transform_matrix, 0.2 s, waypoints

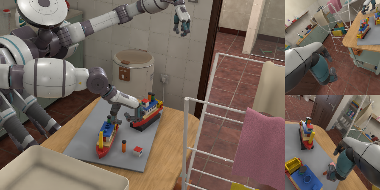R 808 -254 136, 5 3 -100, 80 60 6, 27, tips 24 26 134, 25 91 135, 9 54 92. L 743 499 306, 0 0 -100, -82 57 0, 13, tips 24 -35 133, 26 -81 135, 9 -54 93. Camera 1316 -1270 891, -36 80 -48, 90 44 7
right matrix: -0.596 0.801 0.054 0.808 0.803 0.595 0.025 -0.254 -0.012 0.058 -0.998 0.136; gripper: 0.027; thumb: 0.024 0.026 0.134; index: 0.025 0.091 0.135; middle: 0.009 0.054 0.092
left matrix: -0.569 -0.822 0.004 0.743 -0.822 0.569 0.004 0.499 -0.006 -0.002 -1.000 0.306; gripper: 0.013; thumb: 0.024 -0.035 0.133; index: 0.026 -0.081 0.135; middle: 0.009 -0.054 0.093

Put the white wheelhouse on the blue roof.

right matrix: -0.773 0.633 0.044 0.835 0.634 0.772 0.039 -0.260 -0.009 0.058 -0.998 0.127; thumb: 0.024 0.025 0.134; index: 0.025 0.090 0.135
left matrix: -0.569 -0.822 0.003 0.744 -0.822 0.569 0.003 0.498 -0.004 -0.001 -1.000 0.305
